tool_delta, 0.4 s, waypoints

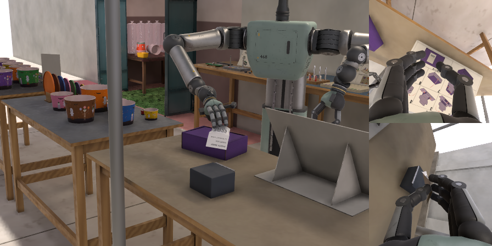R 139 433 1615, 16 32 -93, -9 -94 -34, 0, tips 0 -7 144, 23 6 146, 0 7 147, -23 4 145. L 553 456 1698, -40 89 -20, 82 24 -52, 22, tips 0 21 145, 23 -19 146, 0 -19 146, -23 -19 146. Base. Camera 625, 0 25 97, 100 -1 0

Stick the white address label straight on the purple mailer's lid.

R500500498500500500500t500505498i500499499m500494498r500500500 L500499499500500500499t500500500i500500500m500500500r500500500 B500500500
